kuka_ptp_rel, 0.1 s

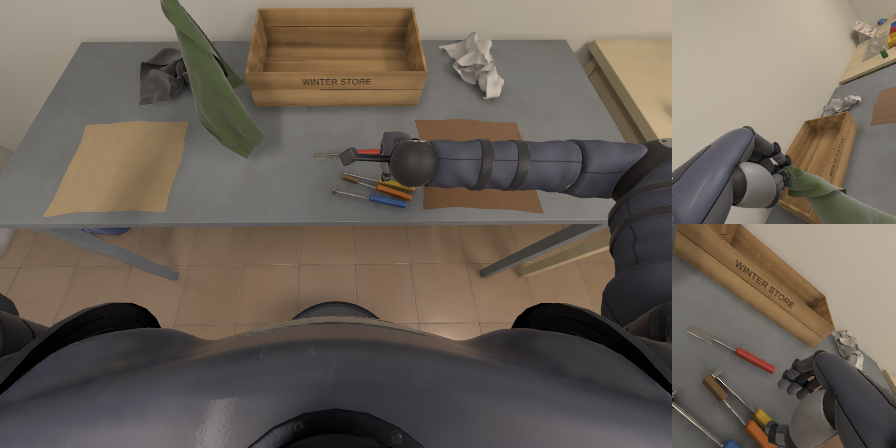R joints 67 41 -93 123 21 -86 94, 487 -115 85, 12 0 -99, 99 -10 12, 41, tips 15 20 124, 21 76 126, 4 76 125, -12 76 122, -27 77 109. L joints 77 64 -51 96 104 -58 -18, 590 265 387, 28 -29 -91, -64 65 -41, 0, tips 15 -55 118, 23 -57 126, 4 -48 122, -12 -50 122, -28 -52 110. Torso joints 709. Base. Head 0 66. Camera 110 0 597, 41 0 -91, 0 -100 0

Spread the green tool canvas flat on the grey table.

R: PTP_REL {A1 0.08, A2 -0.33, A3 -0.59, A4 0.31, A5 -2.55, A6 1.74, A7 -1.20}
R: GRIP(46.5)
R: SET_thumb({thumb_x -0.1, thumb_y -1.7, thumb_z 0.0})
R: SET_index({index_x 0.0, index_y 1.1, index_z 0.0})
R: SET_middle({middle_x 0.0, middle_y 1.2, middle_z 0.0})
R: SET_ring({ring_x 0.0, ring_y 0.8, ring_z -1.0})
R: SET_little({little_x 0.0, little_y 1.4, little_z 0.1})
L: PTP_REL {A1 0.08, A2 -0.05, A3 0.17, A4 -0.09, A5 0.13, A6 0.01, A7 -0.02}
